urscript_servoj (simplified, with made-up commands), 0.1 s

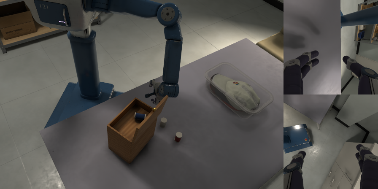R joints 172 10 102 2 -54 7, 539 -230 483, 25 18 -95, 95 -21 21, 126, tips 0 -75 146, 12 74 147, -12 74 147. L joints 131 79 85 -58 -79 18, 247 524 89, -54 -32 -78, -64 -44 63, 62, tips 0 40 146, 12 -39 147, -12 -39 147. Torso joints 774. Camera 1106 563 1060, -65 -7 -76, -19 98 7
right: servoj([2.9971, 0.1711, 1.7816, 0.0350, -0.9498, 0.1305])
right: rq_move(0)
right: set_thumb([0.000, -0.075, 0.146])
right: set_index([0.012, 0.074, 0.147])
right: set_middle([-0.012, 0.074, 0.147])
left: servoj([2.2921, 1.3721, 1.4777, -1.0128, -1.3720, 0.3117])
left: rq_move(130)
left: set_thumb([0.000, 0.040, 0.146])
left: set_index([0.012, -0.039, 0.147])
left: set_middle([-0.012, -0.039, 0.147])
set_torso([0.774])

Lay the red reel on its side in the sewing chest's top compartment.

left: servoj([2.2355, 1.3865, 1.3167, -0.8449, -1.3233, 0.1581])
left: rq_move(129)
